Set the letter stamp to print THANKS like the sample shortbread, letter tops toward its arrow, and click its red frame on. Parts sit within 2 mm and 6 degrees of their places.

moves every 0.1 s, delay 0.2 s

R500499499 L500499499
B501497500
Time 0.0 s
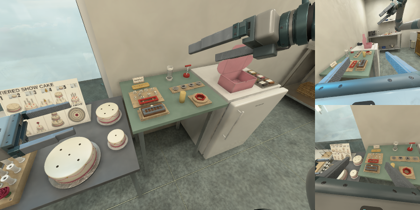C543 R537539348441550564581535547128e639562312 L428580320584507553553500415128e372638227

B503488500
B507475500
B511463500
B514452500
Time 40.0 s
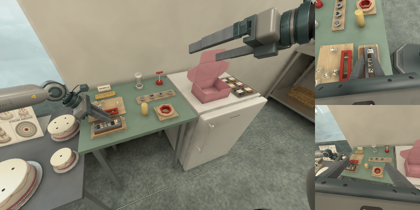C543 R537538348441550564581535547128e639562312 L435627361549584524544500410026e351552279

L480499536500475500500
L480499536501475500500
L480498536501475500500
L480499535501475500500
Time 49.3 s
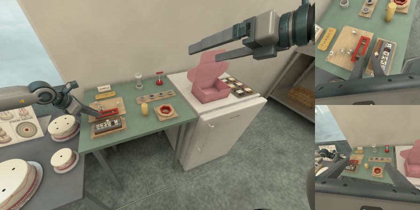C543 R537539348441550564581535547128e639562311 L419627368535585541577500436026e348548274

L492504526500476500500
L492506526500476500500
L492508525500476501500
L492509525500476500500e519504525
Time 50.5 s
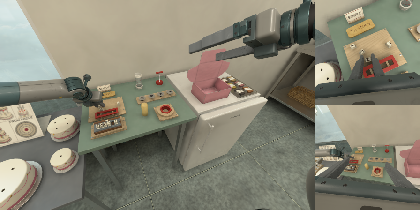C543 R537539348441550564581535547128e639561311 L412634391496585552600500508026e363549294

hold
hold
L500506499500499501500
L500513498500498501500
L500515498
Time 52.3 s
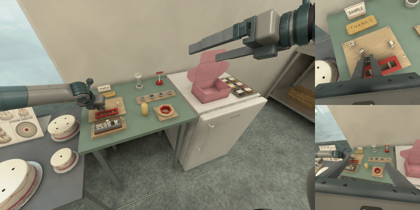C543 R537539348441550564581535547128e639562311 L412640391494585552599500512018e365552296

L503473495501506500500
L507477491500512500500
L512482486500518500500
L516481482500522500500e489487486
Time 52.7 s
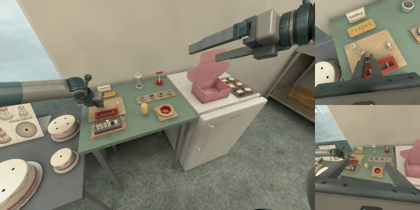C543 R537539348441550563581535547128e639562311 L413633391495585552600500508018e363549294

L518483478500523500500
L520484477500524499500
L520487477499524499500
L520489477499525499500
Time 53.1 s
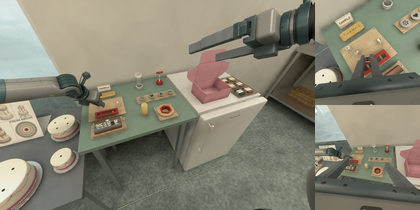C543 R537539348441550563581535547128e639562311 L418627385508585552599501484018e359545290

L519492477500524500500
L520495477500524500500
L520498476500524500500e495501494
L520499476500524499500e496501495
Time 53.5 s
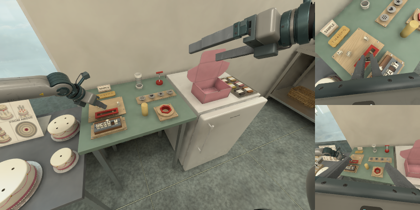C543 R537539348441550563581535547128e639562312 L425624378522585547590500457018e356543285

L519500476500525500500
L519500476500525500500
L519499476500524500500
L519500476499524500500
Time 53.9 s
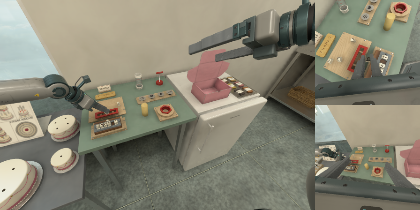C543 R537539348441550563581535547128e639562311 L431624370534585539575501434018e354543282

L518501477499524499500
L517502478500524499500
L514503481500522500500
L510503486500519500500
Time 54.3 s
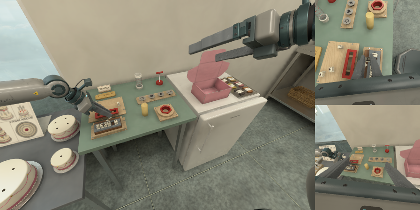C543 R537539348441550563581535547128e639562311 L437624363544586528553500415018e353546282

L506506491500513500500
L503508495
L501507498
hold
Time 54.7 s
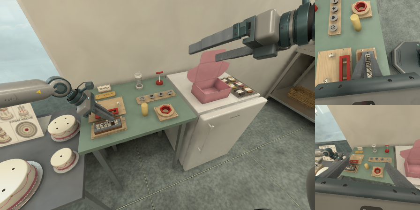C543 R537539348441550563581535547128e639562311 L441626358549585518535500406018e354549283

hold
hold
L499504499
L499509499
L499511499500499500500
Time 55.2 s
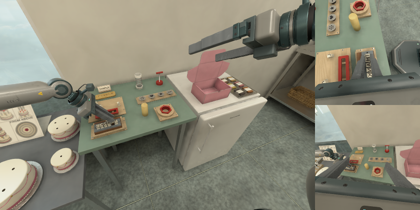C543 R537539348441550564581535547128e639562311 L441628358549585518534500406018e354551283

L500509499
L500506499
L501505499e503500504
L500505499
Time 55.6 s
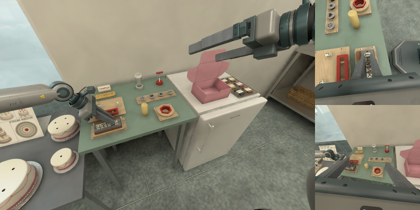C543 R537539348441550563581535547128e639562311 L441631358549585518535500406018e354552283

L500504499
L500503498
hold
L500500499
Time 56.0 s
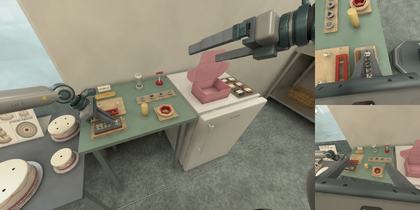C543 R537539348441550563581535547128e639562311 L441633358549585518535500406018e354552284

hold
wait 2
L500500499500500500510
L500500499500500500508
hold
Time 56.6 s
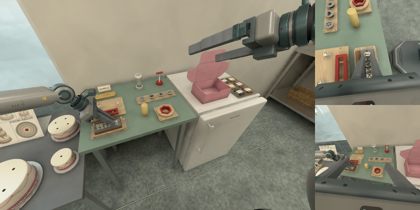C543 R537539348441550564581535547128e639562311 L441633358549585518535500406018e354553284

hold
L500495499
L500488499
L497483503500500500507
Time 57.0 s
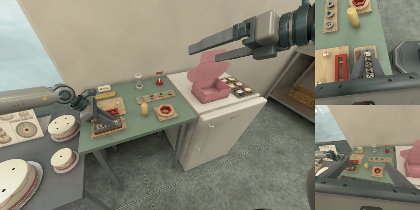C543 R537539348441550563581535547128e639562311 L441634358549585518535500406026e354553284

L492482511
L483486524500501501514
L475492537
L470501545500501501509
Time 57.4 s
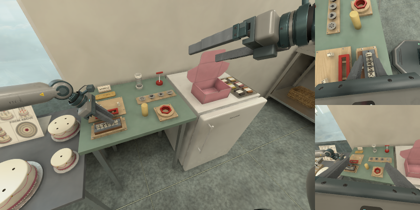C543 R537539348441550564581535547128e639562311 L439629361549585518535500406046e354551284

L469510547500500501500
L472516541500500502500
L478518532
L485515521
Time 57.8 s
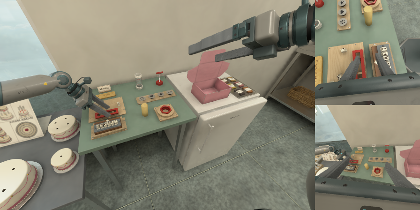C543 R537539348441550564581535547128e639562311 L430630375548586517534499406056e358554288

hold
hold
hold
L499499499
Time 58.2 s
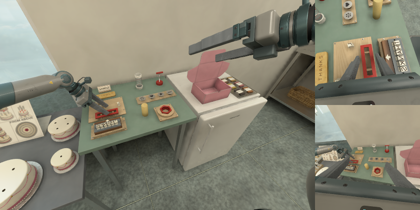C543 R537539348441550564581535547128e639562311 L425634382547587517534500406056e362558293

hold
L499501499
L500506499
L500511499500499500500e503504503
L501512499
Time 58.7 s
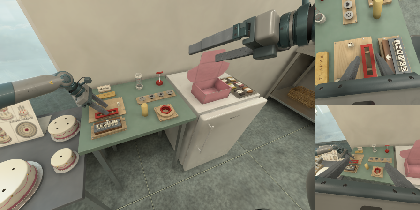C543 R537539348441550564581535547128e639562311 L425635382547587517534500406056e362558293

L500510499
L500505499
hold
L500500499
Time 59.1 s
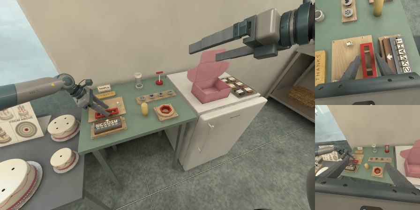C543 R537539348441550564581535547128e639562311 L425638382547587517535500406056e362559294

L500500499500500500485
hold
L500499499
hold
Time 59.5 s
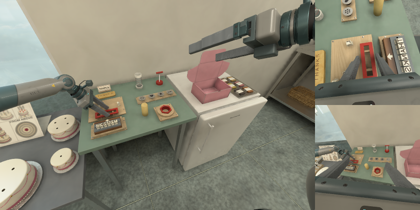C543 R537539348441550564581535547128e639562311 L425639383547587517535500406047e362559294

L500497499
L500487499500500500494
L501476497
L503471489
L507473479
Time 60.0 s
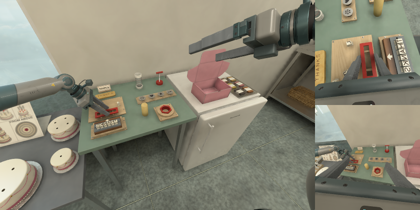C543 R537539348441550563581535547128e639562311 L425637383547587517535500406047e363559294

L513478464
L517481453
L519488447e480485474
L518494449
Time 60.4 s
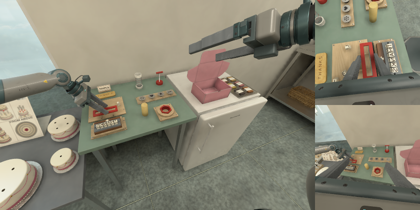C543 R537539348441550563581535547128e639562311 L428628375546587518535500406047e359554290

L516500457
L512503468
L507506481
L503507490
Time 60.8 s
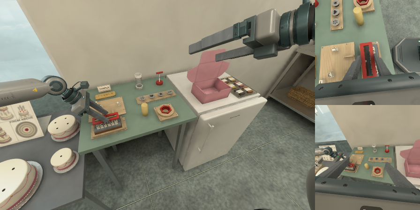C543 R537539348441550563581535547128e639562312 L434627360546587518535500406047e353549282

hold
L500502498
L500500499
hold
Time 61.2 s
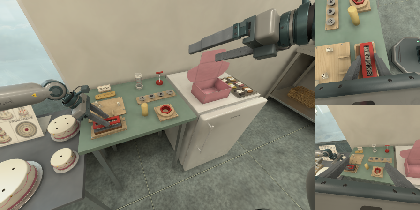C543 R537539348441550563581535547128e639562311 L435629356547587517535500406047e351550280

hold
L500501499
L500502499
L500504499
L500505499
L500506499
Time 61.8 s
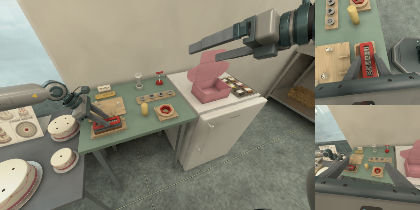C543 R537539348441550564581535547128e639562311 L435630356547587517535500406047e351550280

L500506499
L500505499
L500505499
hold
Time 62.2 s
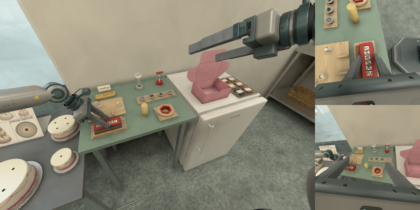C543 R537539348441550564581535547128e639562311 L435632356547587517535500406047e352552280

hold
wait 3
L499500499500500500511
hold
hold
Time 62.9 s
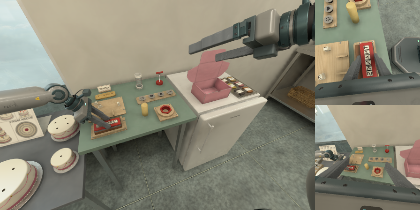C543 R537539348441550564581535547128e639562312 L435633356547587517535500406047e352552280

L500499499
L501496499
L502491499
L502488499
hold
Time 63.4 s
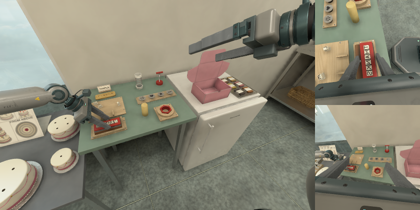C543 R537539348441550563581535547128e639562311 L435633356547587517535500406058e352552280

L500494500
hold
hold
hold
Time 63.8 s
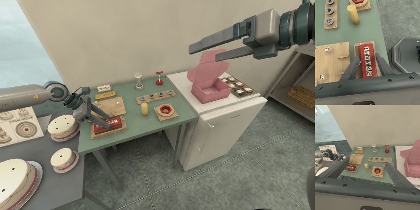C543 R537539348441550564581535547128e639562312 L435630356547587517535500406058e352551280

L500499499501500500467
hold
hold
L500499499500500500500
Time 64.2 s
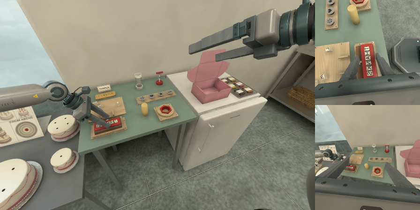C543 R537539348441550563581535547128e639562311 L435630356547587517535500406043e352551280

L500502499
L500506499
L500510499
L500513499e502504503
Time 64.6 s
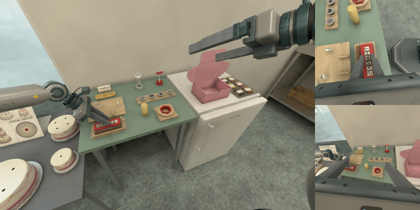C543 R537539348441550564581535547128e639562311 L435631356547587518535500406025e352551280

L500515499
L500520498
L500523498
hold
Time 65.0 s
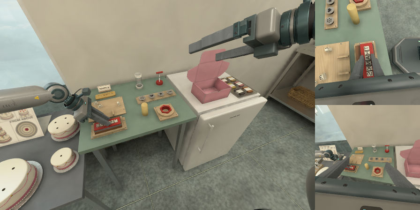C543 R537538348441550564581535547128e639561313 L435632357547586518535501406025e351551281

hold
hold
hold
hold
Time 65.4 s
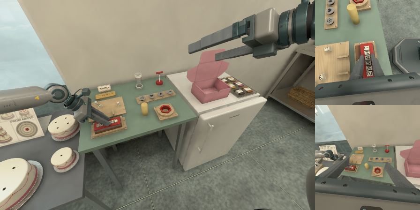C542 R537538349441550564581535547128e638562313 L435632358548586518535500406025e351552282

L501510499499500503500
L501499499498500503500
L502496499
L502495499499500502531
hold
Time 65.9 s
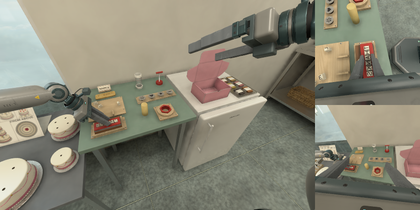C543 R537538349441550564581535547128e638562313 L435632357547587517535500406025e352551282

hold
hold
hold
L499503499
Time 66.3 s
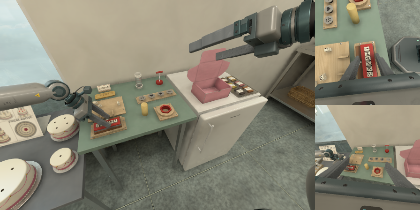C543 R537538348441550564581535547128e639561312 L436630356545588516535499406056e353550281

L498506498
L498507498
hold
hold
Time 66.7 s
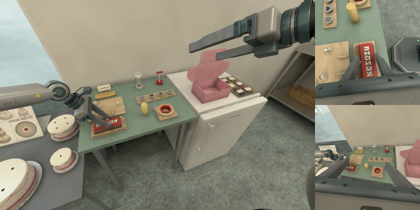C543 R537538348441550564581535547128e639561312 L435631356545588516535499406056e352550281

hold
L501499499501500500485
hold
hold
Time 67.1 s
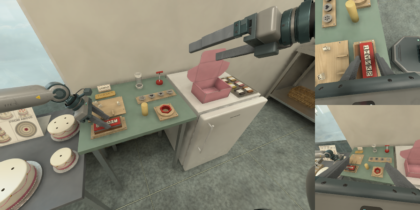C543 R537538348441550564581535547128e639561312 L435633356545588516535499406056e352551281

L500499499
hold
L500496499
L500494499
L500493499
L500495499
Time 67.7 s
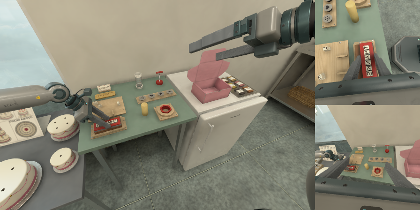C543 R537538348441550563581535547128e639561312 L435632356545588517535500406047e352551281

hold
hold
L500501499500500499500
L499503499500500498500
hold
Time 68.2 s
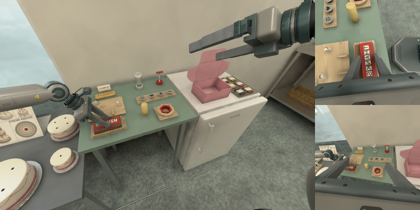C543 R537538348441550564581535547128e639561312 L435631356545588517535500406047e352550281

L500501499501500498510
L500499499501500499509
hold
hold
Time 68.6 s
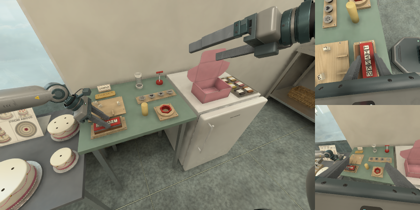C543 R537538348441550564581535547128e639561312 L435632356547587517535499406057e352552280

L500498499
L500489499
L499478499500500500506e499487498
L493467496
L487460494500500500517
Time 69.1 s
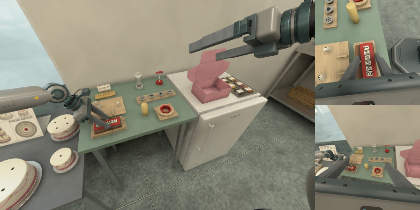C543 R537538348441550564581535547128e639561312 L435632356547586517535500406056e351552280

L477454490
L470449488500500500516
L465455486
L467466486
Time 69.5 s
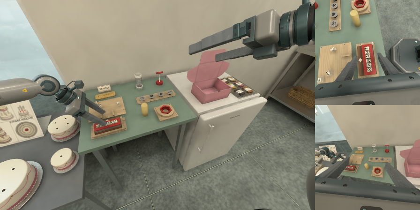C543 R537539348441550564581535547128e639562311 L431621355547586517535500406073e349547276

L473480488
L480489492
L488495495
hold
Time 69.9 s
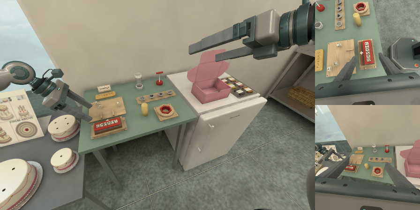C543 R537539348441550564581535547128e639562312 L420608351547586518535500406080e344544266

hold
hold
hold
hold
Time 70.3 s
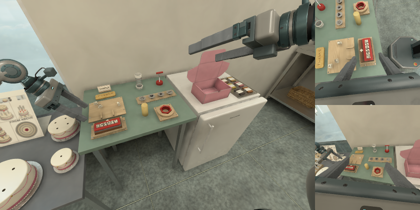C543 R537539348441550563581535547128e639562312 L417607350547586517535500406080e343544264

hold
hold
hold
hold
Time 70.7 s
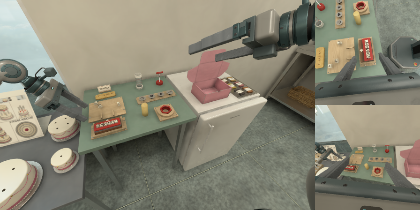C543 R537539348441550563581535547128e639562312 L417607350547586517535500406080e343544264

hold
hold
hold
hold
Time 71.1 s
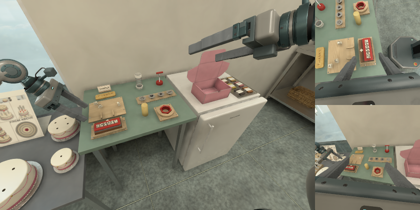C543 R537539348441550564581535547128e639562312 L417607350547586517535500406080e343544264

done
